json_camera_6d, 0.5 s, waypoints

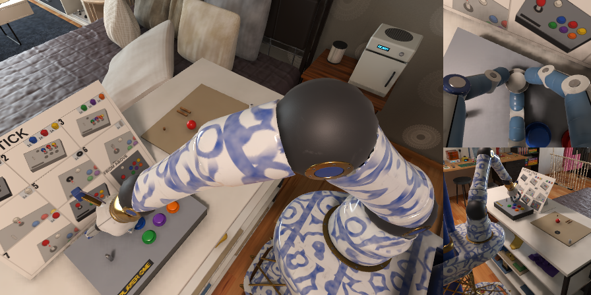R -284 187 622, -57 41 71, 59 -40 70, 21, tips 0 -18 146, 16 9 146, -17 9 146. Base. Camera 1505, 3 -62 -79
{"arm": {"position": [-0.284, 0.187, 0.622], "rotation": [-0.574, -0.818, 0.019, 0.592, -0.399, 0.700], "gripper": 0.021, "thumb": [0.000, -0.018, 0.146], "index": [0.016, 0.009, 0.146], "middle": [-0.017, 0.009, 0.146]}, "base": [0.000, 0.000, 0.000]}

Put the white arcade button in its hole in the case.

{"arm": {"position": [-0.284, 0.191, 0.628], "rotation": [-0.573, -0.819, 0.018, 0.591, -0.398, 0.702], "gripper": 0.006, "thumb": [0.000, -0.016, 0.146], "index": [0.013, 0.008, 0.145], "middle": [-0.013, 0.008, 0.144]}, "base": [0.000, 0.000, 0.000]}
